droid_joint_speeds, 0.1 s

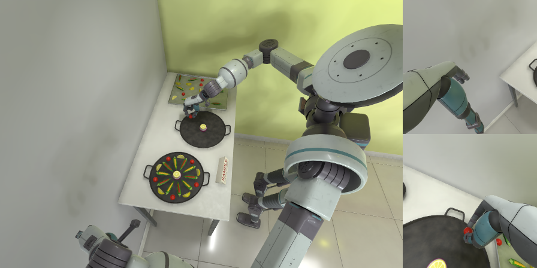R joints 90 54 -93 114 41 -56 71, 684 -147 940, 0 12 -99, 99 12 2, 7, tips 21 38 153, 24 77 155, 9 55 84. L joints 35 65 11 95 65 -84 0, 639 659 1151, 0 0 -100, -100 0 0, 119, tips 21 13 152, 30 -130 154, 6 -130 154. Torso joints 523. Base. Camera 333 611 1925, 19 -54 -82, -93 -37 3

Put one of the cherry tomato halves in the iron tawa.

[-0.06, -0.31, 0.00, 0.17, -0.22, -0.30, 0.26, 1.00, 0.000, 0.000, 0.000, 0.000, 0.000, 0.000, 0.000, 0.000, 0.000, 0.00, -0.01, -0.02, -0.01, -0.01, 0.01, -0.01, 0.00, 0.000, 0.000, 0.000, 0.000, 0.000, 0.000, 0.000, 0.000, 0.000, 0.003, 0.000, 0.000, 0.00]
